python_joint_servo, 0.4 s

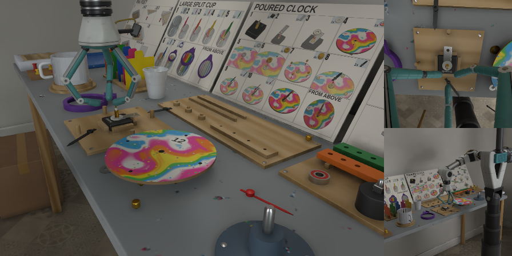R joints 86 7 -108 91 -96 71 26, 402 118 44, 1 0 -100, -50 -87 -1, 31, tips 0 -21 168, 19 11 167, -19 11 167. Torso joints 424. Camera 178 -519 284, 53 75 -39, 82 -58 0
arm.servo_j([1.500, 0.124, -1.888, 1.595, -1.676, 1.244, 0.456])
arm.gripper.move(0.031)
arm.move_thumb(0.000, -0.021, 0.168)
arm.move_index(0.019, 0.011, 0.167)
arm.move_middle(-0.019, 0.011, 0.167)
torso.move(0.424)

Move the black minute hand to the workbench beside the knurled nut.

arm.servo_j([1.480, 0.124, -1.872, 1.662, -1.716, 1.273, 1.418])
arm.move_middle(-0.018, 0.010, 0.167)
